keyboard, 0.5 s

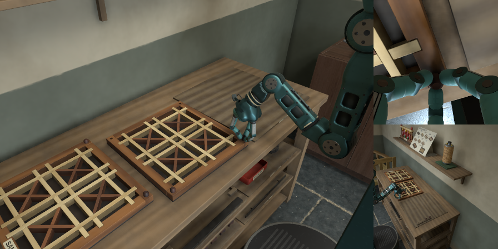R 213 697 856, 0 100 0, 99 0 -11, 12, tips 0 -13 151, 12 7 151, -13 8 151. Base. Camera 745, 0 60 80, 100 0 0

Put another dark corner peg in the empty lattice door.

> f1 z15 thumb 0 -25 7 index 27 16 13 middle -27 15 13
